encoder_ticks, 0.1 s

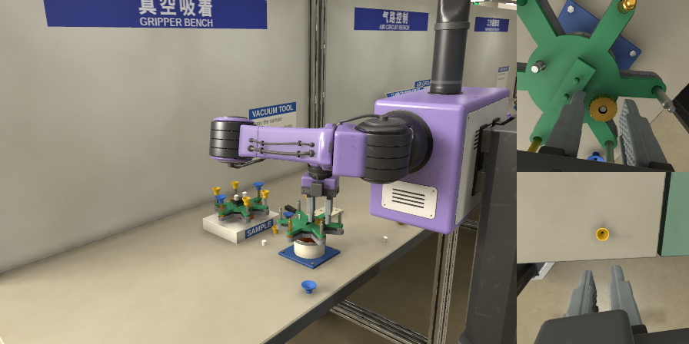R joints 126 128 73 112 -52 -140 34, 248 -604 196, 0 0 -100, 8 -100 0, 18. L joints 92 25 76 119 -67 -93 -128, 350 14 125, 0 0 -100, -94 -34 0, 36. Torso joints 838. Base. Camera -254 926 585, 64 -71 -29, -75 -67 -3
3484,3509,2877,3325,1455,453,2433,18,3095,2328,2915,3400,1287,988,597,36,838,0,0,2048

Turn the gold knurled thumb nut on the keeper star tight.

3477,3505,2886,3325,1466,449,2439,18,3137,2324,2889,3403,1303,1028,828,36,834,0,0,2048
